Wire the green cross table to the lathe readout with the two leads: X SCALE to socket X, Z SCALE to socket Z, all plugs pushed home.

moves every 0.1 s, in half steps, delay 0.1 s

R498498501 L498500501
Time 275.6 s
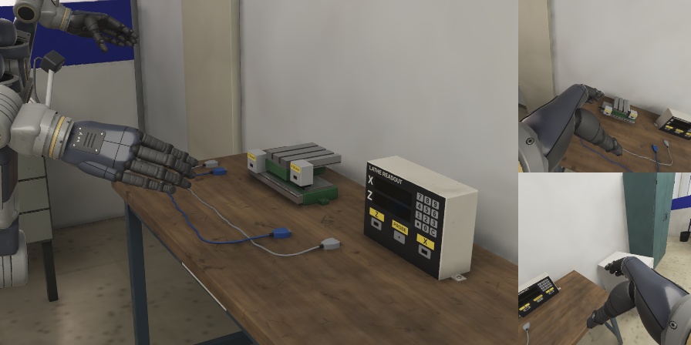C519 R462579487559559555577480439096t515488623i521606624m504606625r487607622l472604602e391625502 L408567696573559466450513414096t515512623i521394624m504394625r487393622l472396602e326603726

Lm500502500
Li498500500m500519499r500511501l500502501
L496498499i496500500m500544485r500542494l502524507
Li495500500m502554462r502563467l506554496
Lm502539457r503549448l507560468
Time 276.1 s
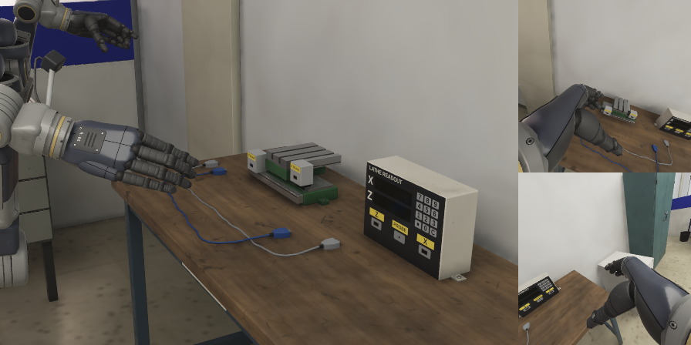C519 R462579487559559555577481439096t515488623i521606624m504606625r487607622l472604602e391624502 L408567696573559466450512414091t515512623i519395624m504418622r487412622l472403606e326603726

Li498500500m502516470l505537455
L498500501l501510466
Lm500501494
Lm500500496r500500498l500498495
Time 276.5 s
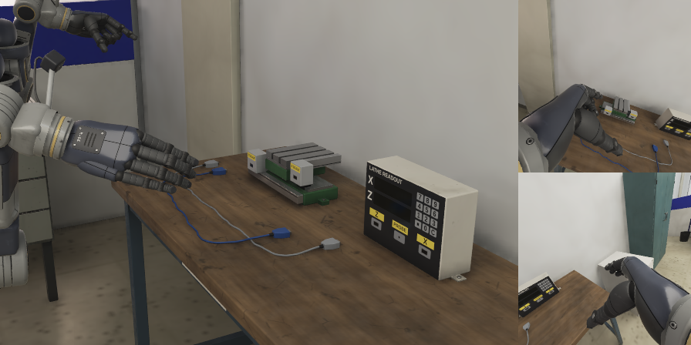C519 R462579487559559555577481439096t515488623i521606624m504606625r487607622l472604602e391624502 L408567696573560466450513414072t515512623i515395624m506456578r490460571l479462564e326603726

Rm500498500 Lr500499496l501499497
Ri498500500m500481499r500489501l500498501
Ri496500500m500456485r500458494l502476507 Lr500500498l500500499
Ri495500500m502446462r502437467l506446496 Lr500500499
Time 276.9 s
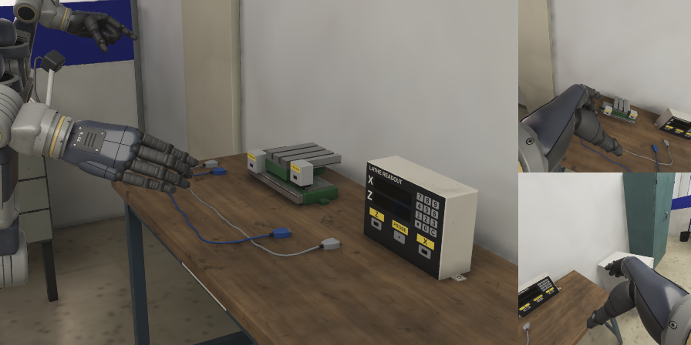C519 R462579487559559555577481439096t515488623i520606624m504593625r487598623l472602604e391624502 L408567696573560466450513414072t515512623i515394624m506456575r490460567l479461560e326603726

Rm502461457r503451448l507440468
Ri498500500m502484470r502479458l505463455
Rl501490466
Rm500499494
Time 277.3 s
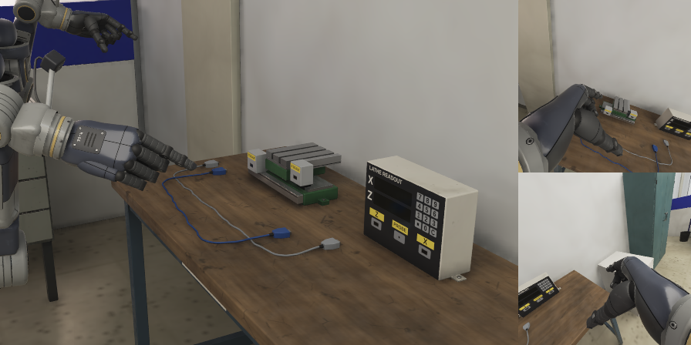C519 R462579487559559555577481439071t515488623i516605624m506544579r490539572l479537569e391624502 L408567696573560466450513414072t515512623i515394624m506456575r490460566l479461560e326603726

Rm500500496r500500498l500502495
Rr500500498l500501497 B502500506
Rr500500498l501500498 B505500521
R498500501r500500498 B510501539
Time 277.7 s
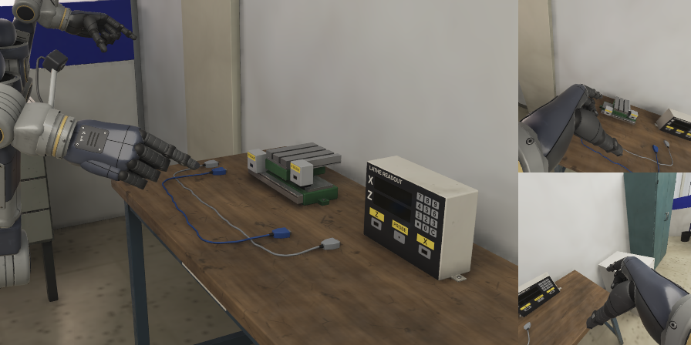C519 R463579487558559556577481440072t515488623i515606624m506544575r490539569l478539561e392624502 L408567696573559466450513414072t515512623i515394624m506456575r490460566l479461560e325603726

B513502551
B514502555
Rr500501499 B513501550
B510501537
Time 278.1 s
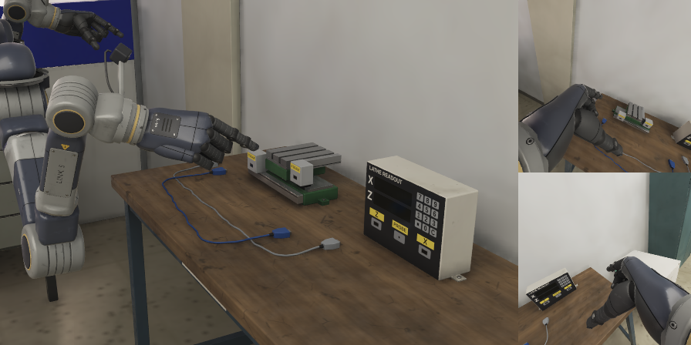C519 R485579511548559564586481453072t515488623i515606624m506544575r490539567l479539560e410624512 L397567709577560479465512407072t515512623i515394624m506456575r490460566l479461560e313603724

B505501518
hold
hold
hold
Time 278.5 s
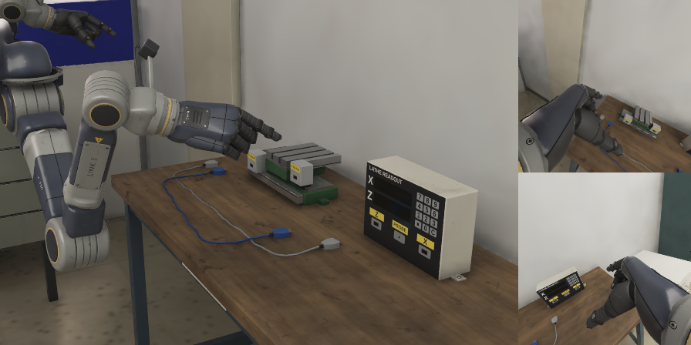C519 R491579519545559567588480457072t515488623i515606624m506544575r490540567l479539560e419624519 L393567712578559482469513406072t515512623i515394624m506456575r490460566l479461560e307603723

hold
hold
hold
hold
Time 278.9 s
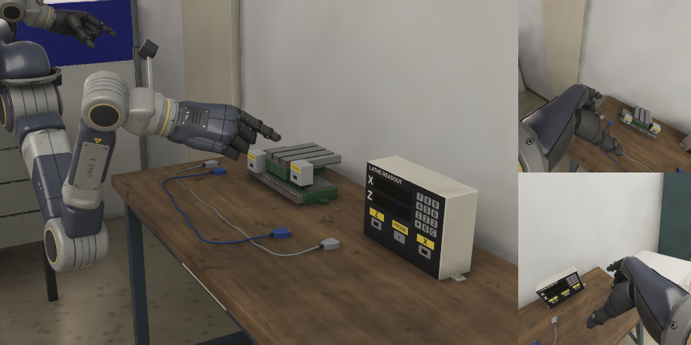C519 R491579519545559567588481457072t515488623i515606624m506544575r490540567l479539560e419624518 L394567712578560482469513406072t515512623i515394624m506456575r490460566l479461560e307603723

hold
R497502505498496501500t500506502i500494502 L501504502501504502500t500494502i500506502
R501508515495492504500t500512501i500489501 L508512506502510506500t500488502i500511502
R505518528487484506500t500511501i500488501 L518522509504518513500t500489501i500512501
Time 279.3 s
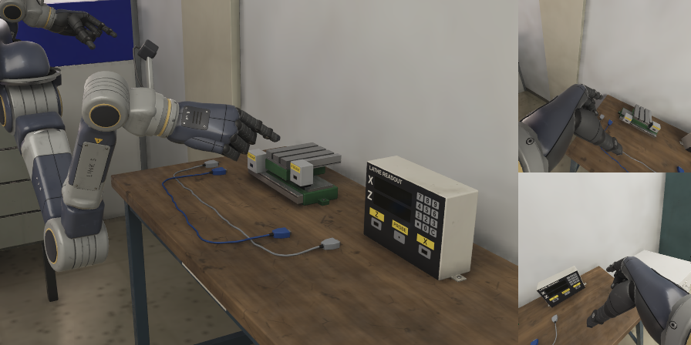C519 R491580519544560567589481458070t515489623i515604624m506544575r490540567l479539560e419624518 L394567712578560482468513406070t515511623i515396624m506456575r490460566l479461560e307604723

R507524540482476508500t500511500i500489500 L525530513506526517500t500489500i500511500
R509528546482472508500t500510500i500488500 L528532516508528518500t500491499i500510499
R507528546482472508500t500511500i500488500 L528534516511528520500t500490500i500511500
R506528544479474507500t500507500i500501500 L528534514510530518500i500504500
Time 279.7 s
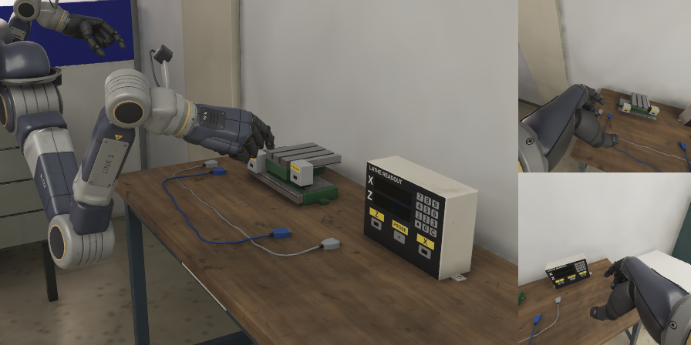C519 R492586529528571565596482478043t515506625i515585626m506544575r490540567l479539560e421623519 L400575715564571470448511415044t515494624i515414625m506456575r490460566l479461560e312607724

R506528544479474505500t500509500i500492500m500500499r500500498l500501499 L528532514512530517500t500491500i500509500m500500499r500500499l500500499
R506528544480472503500t500501500i500496500m500499500r500500499l500501500 L528532514514528516500t500499500i500503500m500500499r499500500l501500500
R507528546480472503500t500502500 L527534512514528516500t500498500i500502500m500501500r499500500
R507528546479472501500t500510499i500491499m500500499l500500499 L529534511515530514500t500493499i500508499m500500499r500500499e518496509
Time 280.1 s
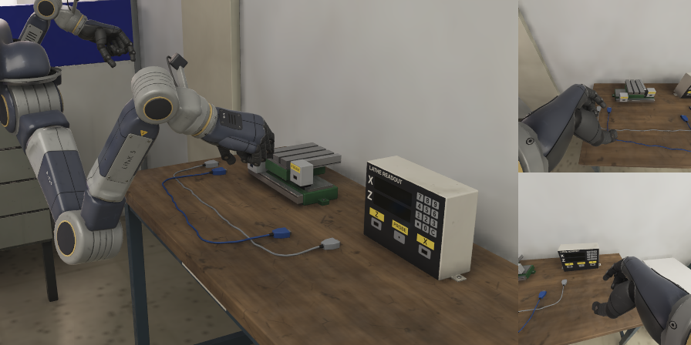C519 R494592537514580558599484499032t515514625i515578626m506544574r490540566l479539559e424622520 L405582717548581465431510429032t515487625i515422625m506456574r490460566l479461559e317608726

R505528547479472501500t501521496i502481496m500500497r500500497l500500497 L529534511517530513500t501481497i502519496m500500497r500500497l500500498
R505528547478472499500t500499500i500502500m500501500r500500501l500499500 L527534512517528513500t500498500i500501500m500500501r501500500l499500500
R505528547478472497500i499510501r500500501l500500501 L527534512516528511500t499506501i499491501m500500502r500500501l500500501
R505530547480472496500m500500502 L528534509518530511500t499510501
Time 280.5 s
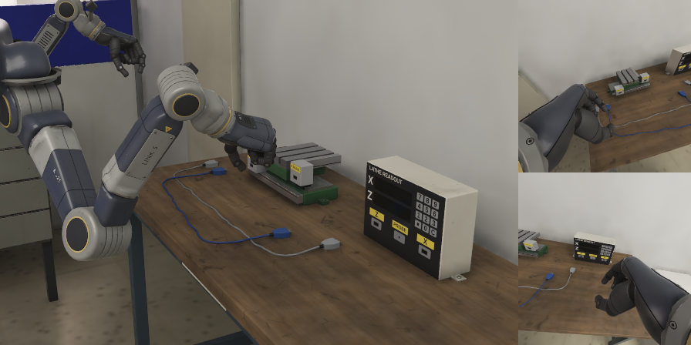C519 R495600548501590544596486525020t515522624i516571625m506544573r490540565l479539558e427622522 L412591720528590467414508450020t515478624i516430625m506457573r490460565l478461559e322607728

R505530547480472496500 L528534509520530510500
R504528545481474494500e507500508 L527534510520530508500i500498500
R503528546480472492500 L527536510519530506500
R503530546480472490500 L526536508521528506500
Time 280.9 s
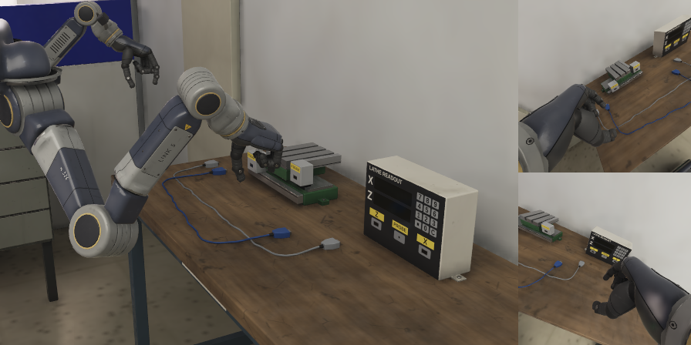C519 R497607558497596529588488547031t515515625i515579625m506543574r490540566l478539559e429622524 L418599723514596475404507473031t515485624i515422625m506456574r490460566l479461560e328606730

R503530547482472489500 L526534508522530503500
R503530547484472489500 L526534508522530503500
R503530547484472489500 L527536510522530503500
R503530546483472487500 L526536508522530501500e518498503
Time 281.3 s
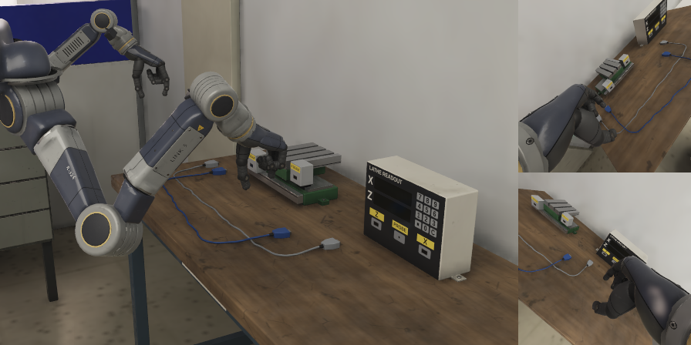C519 R498614568500599515574490566031t515515625i515579625m506543574r490540566l478539559e431624527 L424607726506599489400506497031t515485624i515421625m506456574r490460566l479461560e333606730

R501530546482470485500 L526534508521530499500
R501530546484470484500 L526534508520530497500
R503530546487472485500 L524536509522530497500
R502530544488472483500 L524536509521530495500
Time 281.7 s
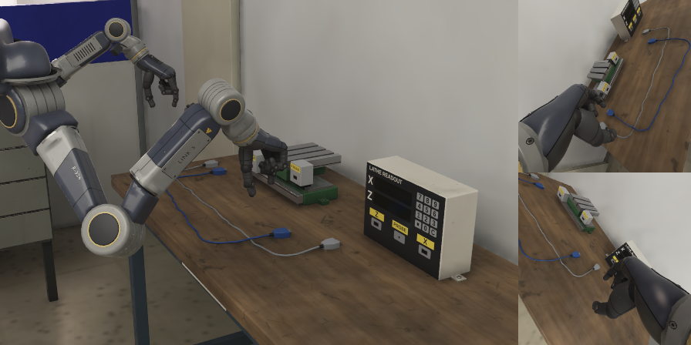C519 R499621578509600503556492582031t515515625i515579625m506543574r490540566l478539559e432625531 L431616729506600503402505521031t515485624i515421625m506456574r490460566l479461560e337606730

R500530544488472483500 L524536509521530493500
R500530544490470482500 L524536509521532493500
R500532544489470480500e495510510 L522536508521532493500
R502532544491470480500 L522536509520530491500
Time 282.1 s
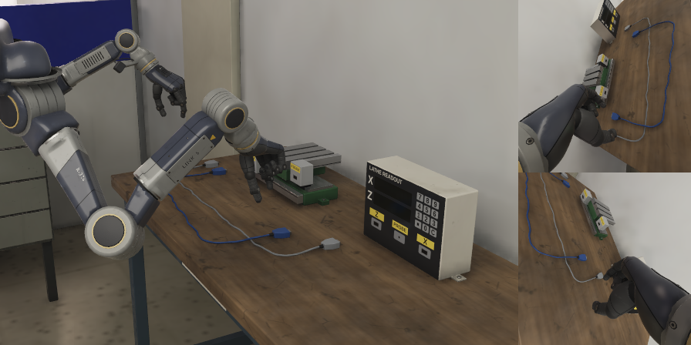C519 R500628588522597498535494593031t515515625i515579625m506543574r490540566l478539559e432628534 L437624731512598517411503545031t515485624i515421625m506456574r490460566l479461560e340609729

R501530542493470479500 L522536509520530489500
R501532542493470479500 L522538509517532488500
R499532542495470479500 L522536509516532486500e506514494
R499532542497470480500 L523536511516530486500
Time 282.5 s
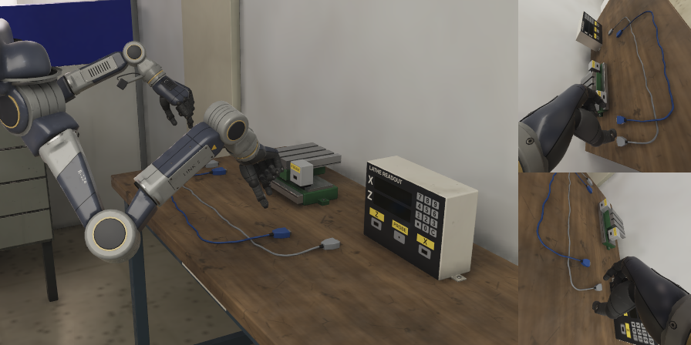C519 R501635598538593499512496599031t515515625i515579625m506543574r490540566l478539559e430631537 L443632734525593526424503565031t515485624i515421625m506456574r490460566l479461560e342613727

R501530542497470480500 L521536512516530486500
R501532542499470477500 L522536509516532484500
R503532539501470477500 L523538511515532482500
R503532539501470478500 L522538514515532482500
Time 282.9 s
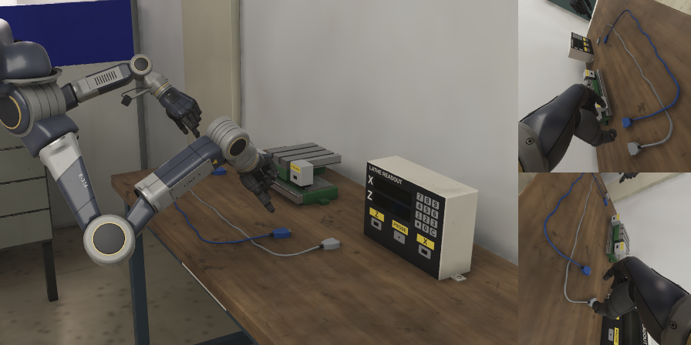C519 R503642608552585508489498599031t515515625i515579625m506543574r490540566l478539559e428635540 L449640737542586528442501581031t515485624i515421625m506456574r490460566l479461560e344617725

R501532540502472480500 L521538512513532483500
R501534540503476482500 L523536511509526484500
R503534541502480487500 L525536511506520487500
R505530540501488491500 L525536513
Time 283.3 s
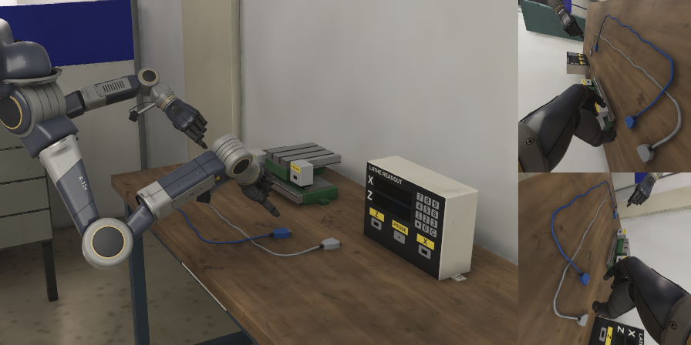C519 R504649616560578519471500596031t515515625i515579625m506543574r490540566l478539559e426638543 L454648739556579525459500591031t515485624i515421625m506456574r490460566l479461560e348620722

R503528541 L525534511
R503526535e510496511 L520528510502500499500
R501520527 L515520508
R499510517 L509514503
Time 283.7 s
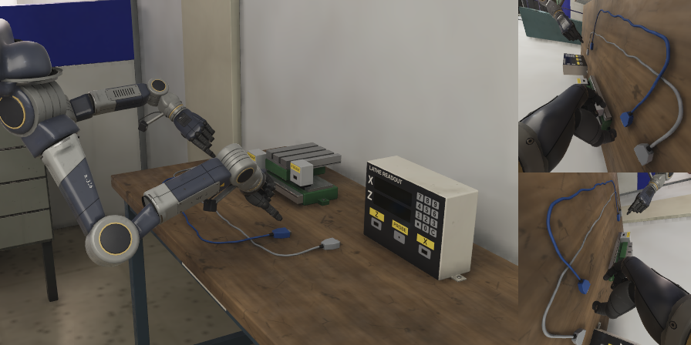C519 R505656626562576522466501594031t515515625i515579625m506543574r490540566l478539559e427638546 L460656742560577523463500593031t515485624i515421625m506456574r490460566l479461560e354620721

R499506509 L504508501
R499502504
R498500501
hold
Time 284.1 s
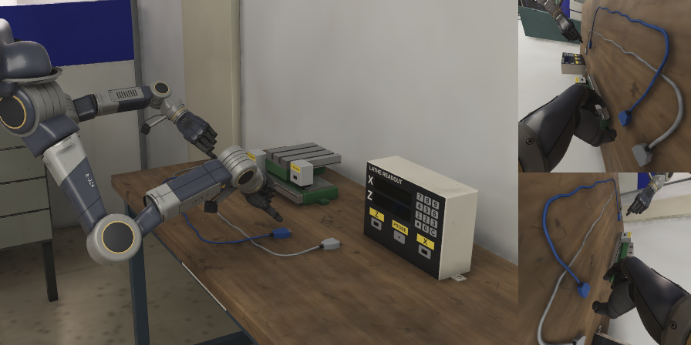C519 R505657628562575522466500594031t515515625i515579625m506543574r490540566l478539559e428638547 L461658743560577524463500593031t515485624i515421625m506456574r490460566l479461560e357620721

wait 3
R497498497 L497498497
hold
hold
R497498499 L497498499
hold
hold
R503504501 L503504501
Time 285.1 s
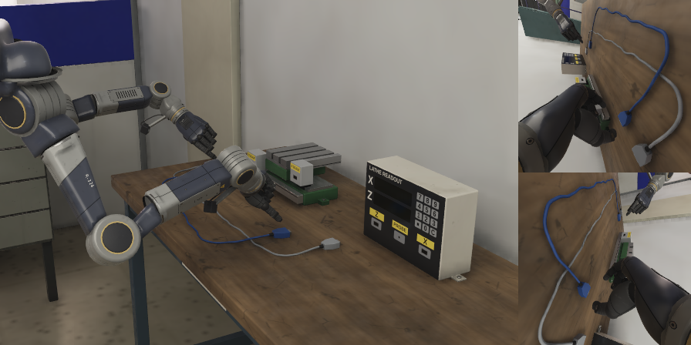C519 R505657628562575522466500594031t515515625i515579625m506543574r490540566l478539559e427638547 L461657743560577524463500593031t515485624i515421625m506456574r490460566l479461560e356620721

R508514504 L508512504
R515528508 L515528506500502500500
R522540508502498499500 L520542508
R517544507 L516544505
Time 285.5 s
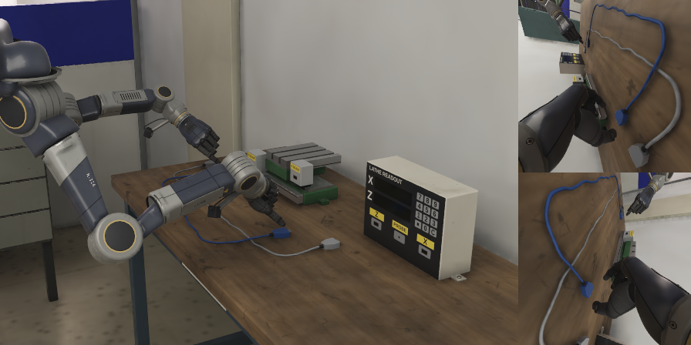C519 R508662629562576522466500594031t515515625i515579625m506543574r490540566l478539559e428638548 L464662744560577523464500593031t515485624i515421625m506456574r490460566l479461560e359619720

R511538503 L509538503e523494494
R504526501500500500500 L503528501
R500516500 L500514500
L499506498
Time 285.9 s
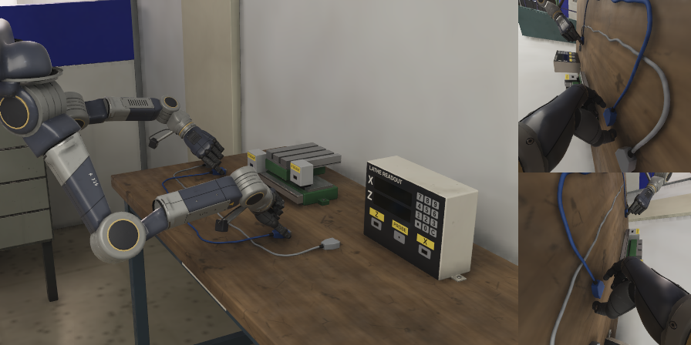C519 R510669630561576523465500594031t515515625i515579625m506543574r490540566l478539559e429638551 L466670745560577523464500593031t515485624i515421625m506456574r490460566l479461560e365619719

R497502499
hold
hold
Rt500506500i500496500 Lt500495500i500504500
Ri500495500 Li500505500
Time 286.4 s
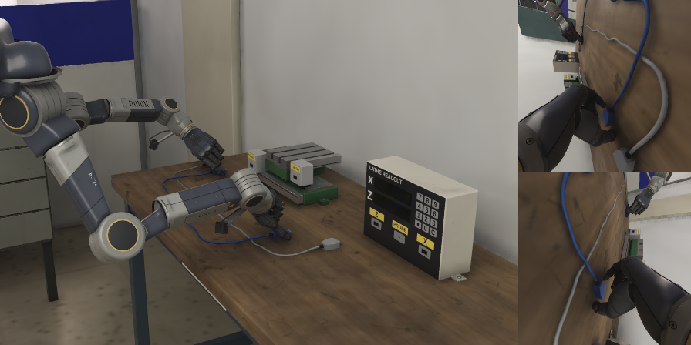C519 R510670630561575523465500594031t515515625i515579625m506543574r490540566l478539559e429638551 L466671745560577523464500593031t515485624i515421625m506456574r490460566l479461560e365619718

Rt500506500i500495500 Lt500495500
Rt500505500i500495500 Lt500496500i500504500
Rt500504500i500495500 Lt500496500i500504500
Rt500504500i500495500 Lt500496500i500504500
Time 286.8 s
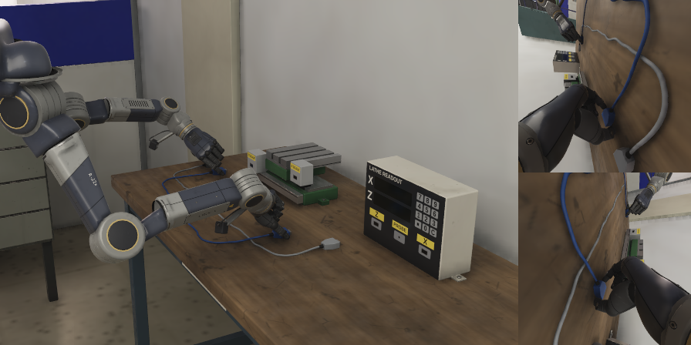C519 R510670630561575523465500594021t515522625i515573625m506543574r490540566l478539559e429638551 L466671745560577523464500593023t515480624i515426625m506456574r490460566l479461560e365619718

Rt500504500i500495500 Lt500496500i500504500
Rt500505500i500495500 Lt500496500i500504500
Rt500505499i500494499 Lt500496500i500504500
Rt501518494i502482494m500500497r500501498l501500498 Lt500501500i499500500
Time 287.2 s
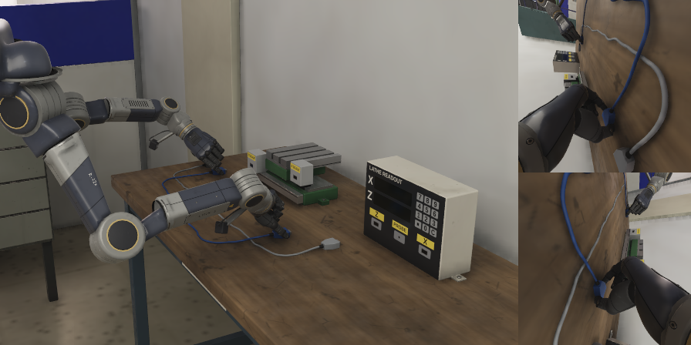C519 R510670630561575523465500594015t515526625i515569626m506543574r490540566l478539559e429638551 L466671745560577523464500593016t515475624i516431625m506456574r490460566l479461560e365619718

Rt503530488i505470488r500500497 Lt501488497i501512497m500500498r500500499l500500499
Rt504534486i506467486m500500497r500500497l501500497 Lt502475492i503525492m500500497r500500497l500500497
R499496498t504534486m500500497r500500497 L497496497t504466486i506533486m500500497l501500497
R499486498500498500500i504467485m500500497r500500497l500500498 L497482497m500500497r500500497
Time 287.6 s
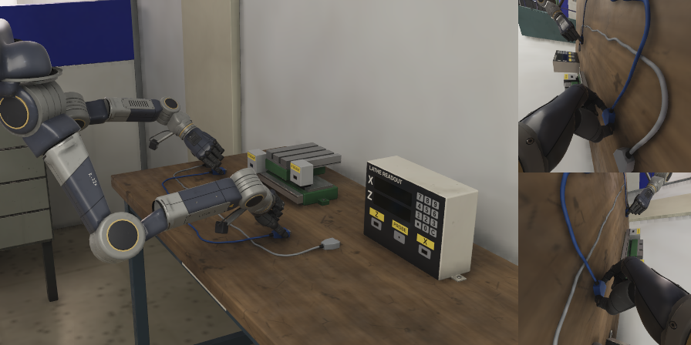C519 R510670630561575523465500594012t515528624i517567625m506543571r490540563l479539557e429638551 L466671745560577523464500593013t515473624i515433625m506456572r490460565l478461559e365619718

R498472494m500500497r500500497l500500498 L497464492t503466486i506532486m500500497r500500497l501499497
R501450483500496500500i506467486m500500497r500500497l500501498 L497438472500498500500i506533486m500500497
R506434466498494501500 L495420447500496500500m500500497r500500497l500500498
R512438447497492499500t503533486m500500497r500501498l500501498 L492430420502496499500m500500497r500499497l500500498e460510505
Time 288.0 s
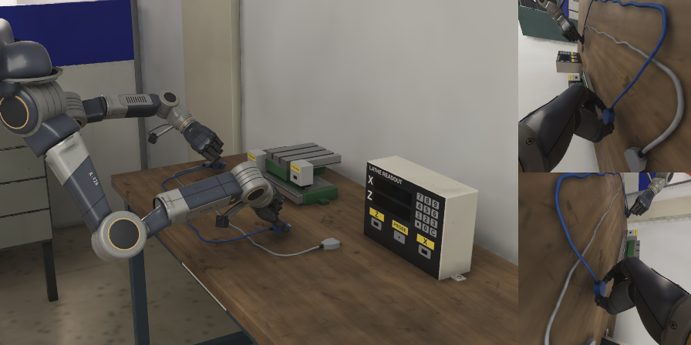C519 R511664629561576524463500593012t516528624i515567625m506543567r490540560l479540554e430637550 L466663742560577523463500593012t515472624i515433625m506456569r490460561l479460555e362619720

R515454432499492498500 L492454401502496499500e464516499
R516470423500492500500 L494470392500496500500m500500497r500499498l500499498
R520482420498494501500m500501498r500501498l500501498e508480468 L492476389
R520488420498494501500 L492478389501498502500
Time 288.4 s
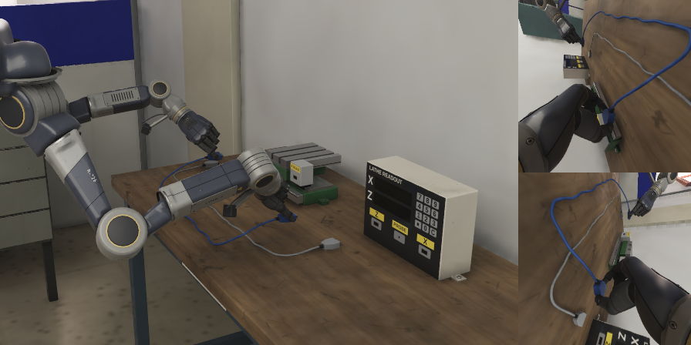C519 R513654618560575527458501591012t516528624i516567625m506543565r490541558l478541552e432633544 L465653726559576526461499592012t514472624i516433625m506456566r490459558l479460553e353623719

R519490418498492501500 L493480391501496502500t505467486m500499499r500499499l500499499
R518490416499492498500m500501499r499502499 L493480391500496500500
R517490418499494498500 L492480393500496500500
R513492432498496501500 L490484408m500499499r499499499e516504492
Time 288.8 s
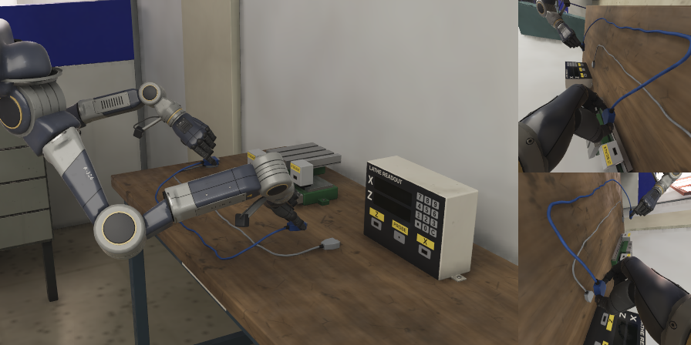C519 R518651597559575530453502588013t516528624i516567625m506545563r490542556l478542551e434629537 L464648699557577529458497591013t514472624i516433625m506456563r490458557l478458551e352627716

R512492447498498501500 L493488429
R506494466 L495492453
R502496480 L496496474
R499498492 L496498489
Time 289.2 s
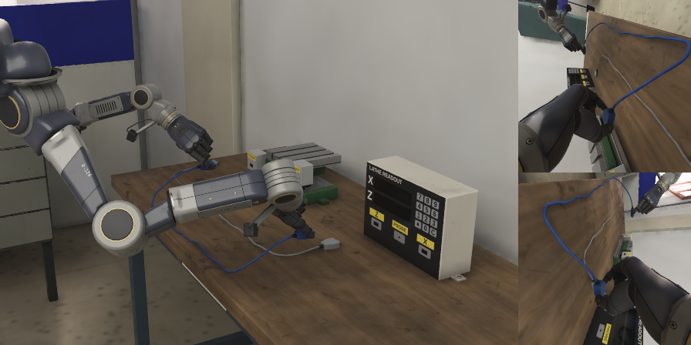C519 R521650585558575531451502587013t516528624i516567625m506545562r490543555l478542550e435626534 L463645683557577530457497590013t514472624i516433625m506455562r490458556l478458551e355628715

L497498497
hold
Lt506467487
hold
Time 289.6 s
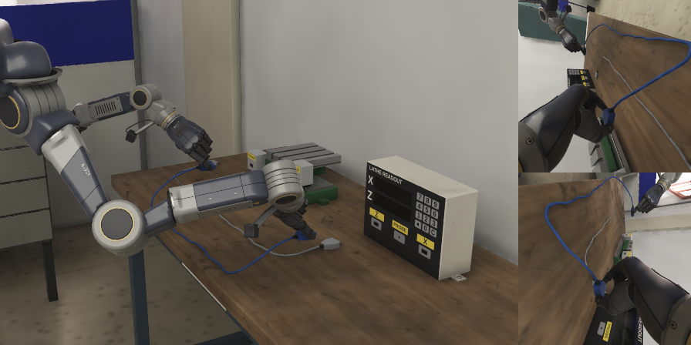C519 R522650584558575530451502587013t516528624i516567625m506545562r490543555l478542550e435625534 L463645681557577529457497590013t514472624i516433625m506455562r490458556l478458551e356628714

hold
L497500503
R497498503
hold
